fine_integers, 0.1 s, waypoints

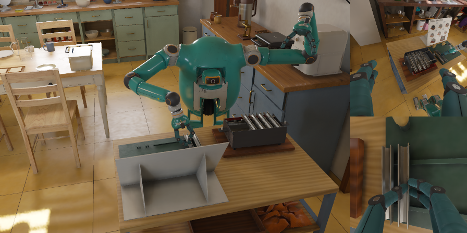R 535 -127 37, 18 29 -94, 33 -92 -22, 0, tips 0 -9 145, 12 7 146, -12 6 146. L 269 421 430, 72 -26 -65, -24 -96 12, 126, tips 0 75 145, 12 -74 147, -12 -74 147. Base. Camera 1813 -82 940, -86 -7 -51, -6 100 -3
53530,-12719,3706,-28229,-4497,-3313,0,0,-943,14469,1152,654,14627,-1151,649,14599,26942,42083,42989,26600,-2477,11985,12610,0,7514,14544,1152,-7407,14654,-1152,-7407,14654,0,0,0

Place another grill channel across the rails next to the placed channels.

53497,-12735,5880,-28347,-4543,-3356,0,0,416,13826,1151,-295,14197,-1151,-291,14189,26979,42013,43039,26600,-2478,11986,12610,0,7516,14544,1151,-7410,14652,-1151,-7410,14652,4,-4,-3
